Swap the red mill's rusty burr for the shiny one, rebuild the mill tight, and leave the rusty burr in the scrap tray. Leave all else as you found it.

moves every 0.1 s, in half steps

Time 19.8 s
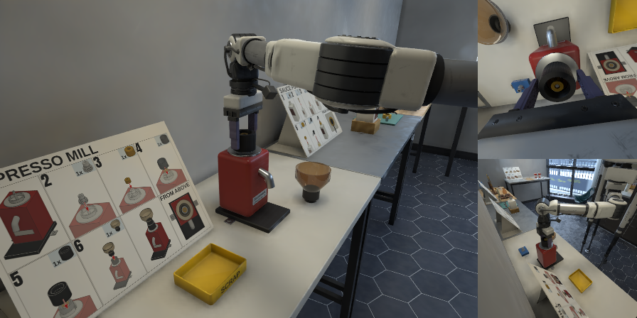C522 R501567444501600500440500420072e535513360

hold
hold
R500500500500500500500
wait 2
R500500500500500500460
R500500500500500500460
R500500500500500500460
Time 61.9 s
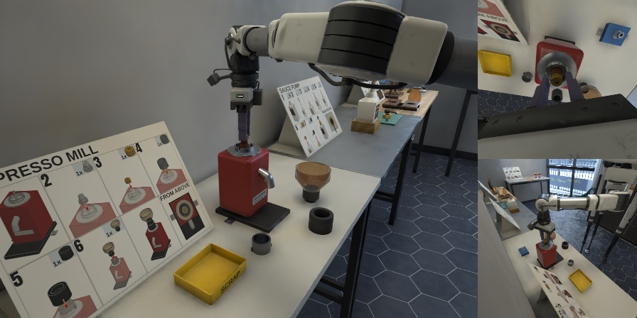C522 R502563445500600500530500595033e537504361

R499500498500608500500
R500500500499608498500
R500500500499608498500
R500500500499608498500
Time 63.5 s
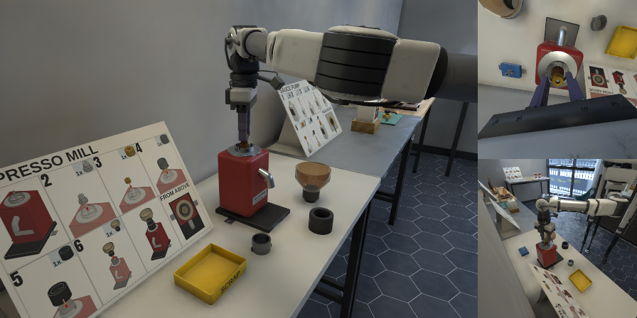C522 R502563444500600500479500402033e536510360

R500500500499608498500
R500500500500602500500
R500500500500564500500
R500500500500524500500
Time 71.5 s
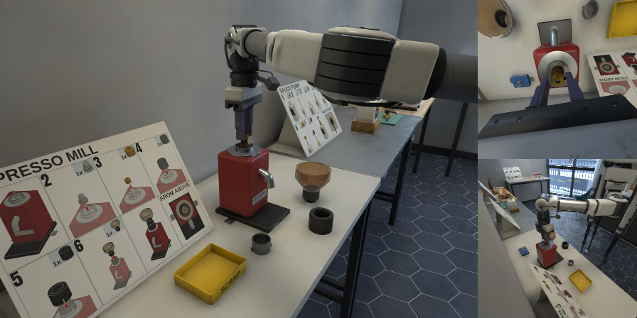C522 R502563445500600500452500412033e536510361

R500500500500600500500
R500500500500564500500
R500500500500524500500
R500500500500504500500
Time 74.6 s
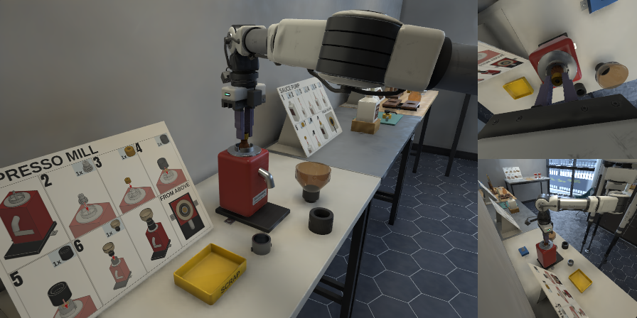C522 R502563444501600500563500577020e536505361

R500500503501392502500
R500500503500390503500
R500500503500390503500
R498500501500392503500
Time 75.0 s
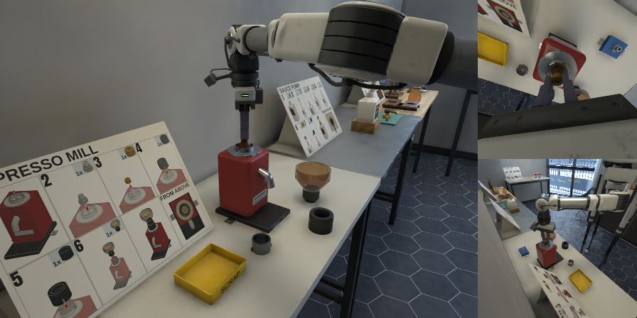C522 R502563444501600500499500600020e537503361

R498500501501392502500
R498500501501392502500
R498500501500392503500
R500500500500392503500
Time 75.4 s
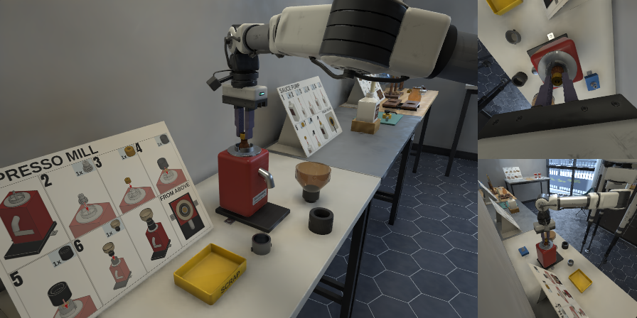C522 R502563445500600500422500563020e537501361

R500500500501400502500
R500500500500436500500
hold
R500500500500496500500
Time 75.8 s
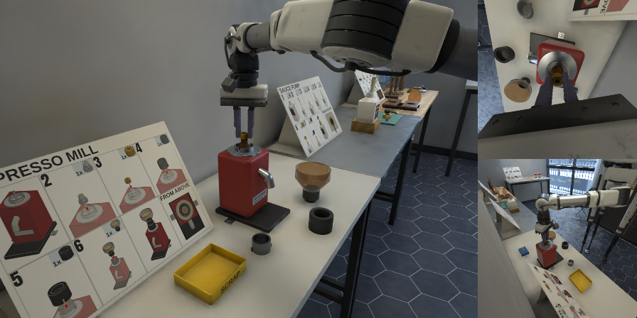C522 R502563445500600500402500520020e538499362

hold
R500500500500500500513
hold
hold
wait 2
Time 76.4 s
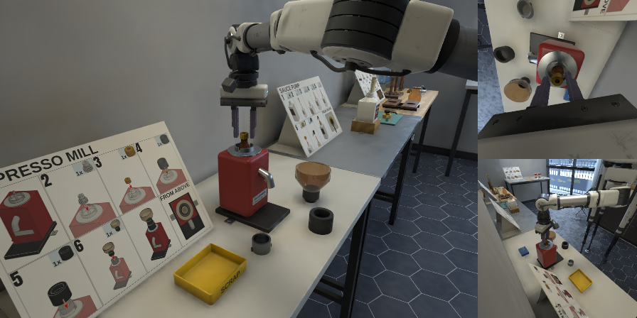C522 R502563445500600500402500520033e538499362

hold
R500500500500506500500
R500500500500544500500
R500500500500584500500
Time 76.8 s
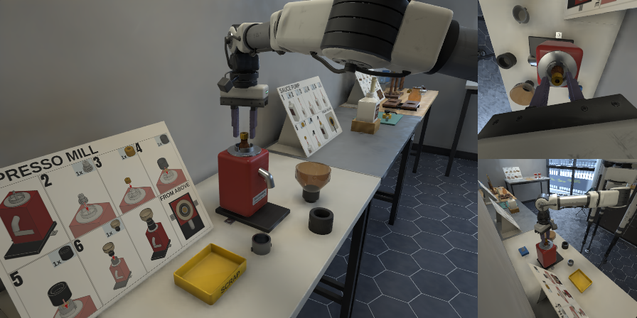C522 R502562445500600500408500540033e538499361

R500500500500604500500
R500502500500606500500
R500500500499606498500
R500500500499608498500
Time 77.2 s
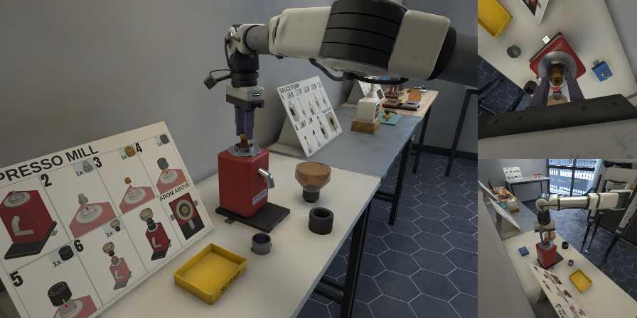C522 R502563445500600500462500593033e537502361

R500500500500608500500
R500500500500608500500
R500500500500608500500
R500500500500608500500
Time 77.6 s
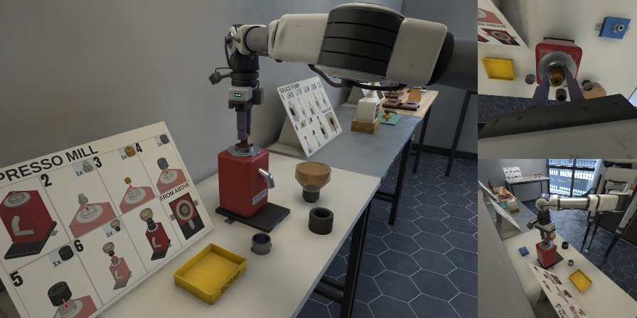C522 R502563445500600500530500595033e537504361

R500500500499608498500
R500500500499608498500
R500500500499608498500
R500500500500608500500
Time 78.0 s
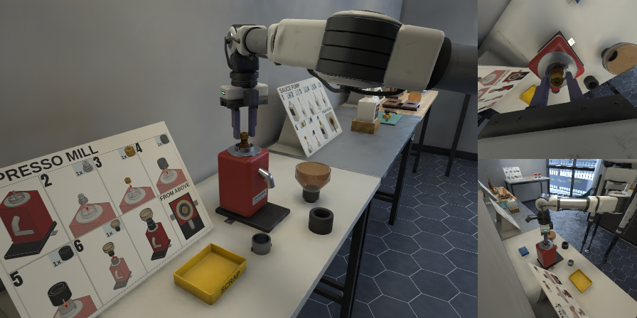C522 R502563444500600500593500537033e536506361

R500500500502606499500
R500500500500606500500
R500500500499608498500
R500500500499608498500
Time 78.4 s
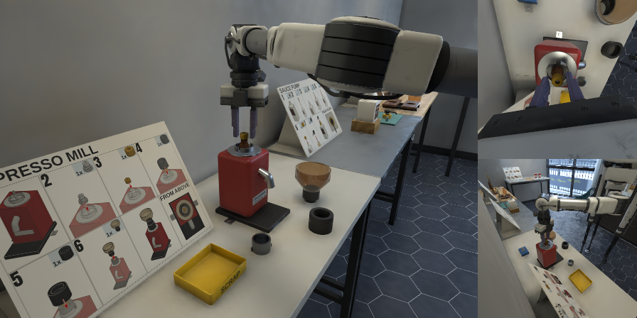C522 R502563445500600500592500461033e536507361

R500500500499608498500
R500500500500608500500
R501500502500608500500
R500500500500608500500
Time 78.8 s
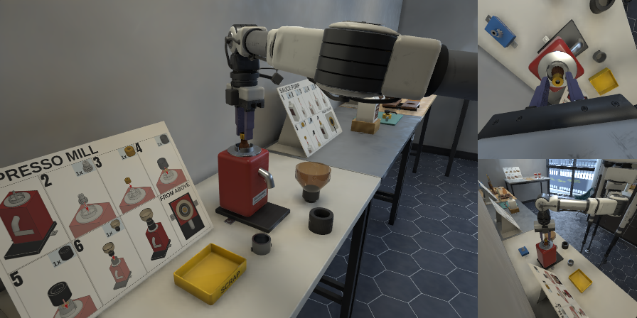C522 R502563445500600500537500407033e536509360

R500500500499608498500
R500500500499608498500
R500500500500608500500
R500500500500606500500
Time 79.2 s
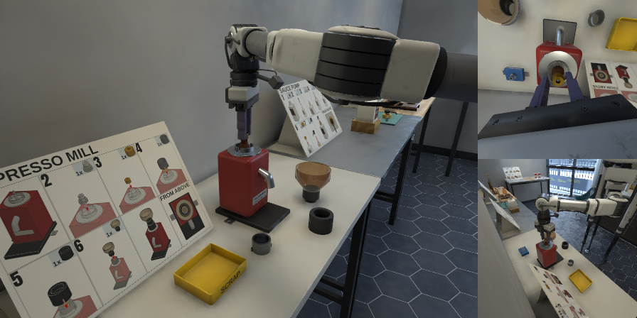C522 R502562445500600500460500408033e536510360

R500502500499606498500
R500502500499600498500
R500500500500564500500
R500498500500526500500
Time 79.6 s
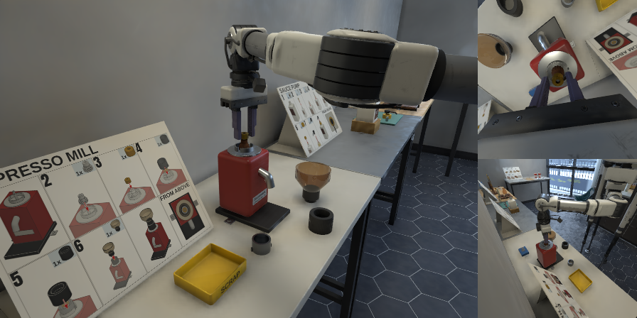C522 R502563445500600500418500443033e536511361

hold
hold
R498500501500498500467
hold
R500500500
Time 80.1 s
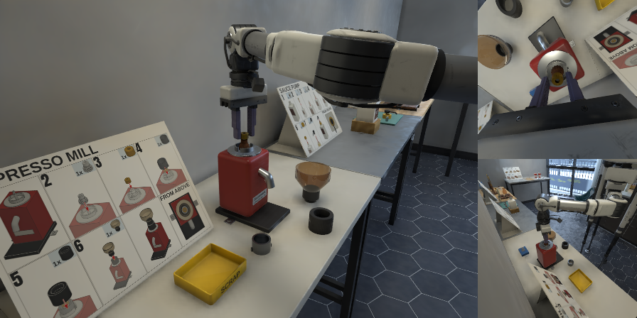C522 R502563445501600500417500445033e536511361

hold
hold
hold
R501500502500494500500
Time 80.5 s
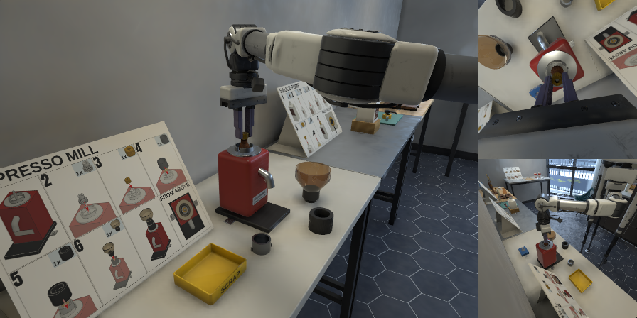C522 R501563445500600500417500444020e536511361

R501500502501458502500
R501500502501416502500
R503500500501396502500
R503500500500392500500
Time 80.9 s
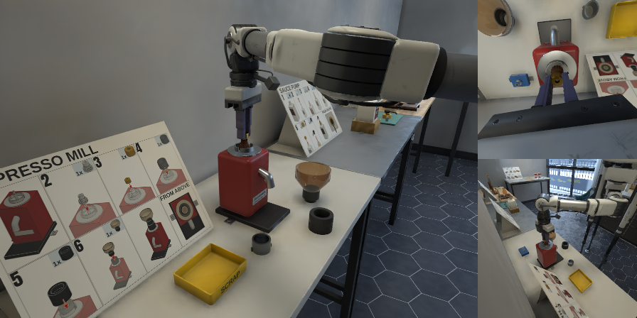C522 R501563444500600500462500408020e536510361

R503500500500392500500e500504500
R503500500500392500500
R501500502500392500500
R502500503501392502500
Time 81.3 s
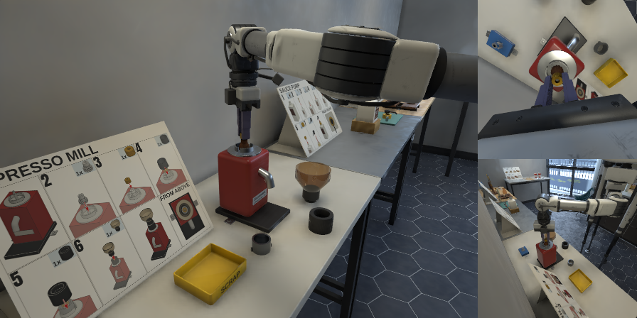C522 R501563444500600500538500408020e536510361

R502500503501390502500
R502500503501390502500
R502500503501392502500
R502500503501392502500
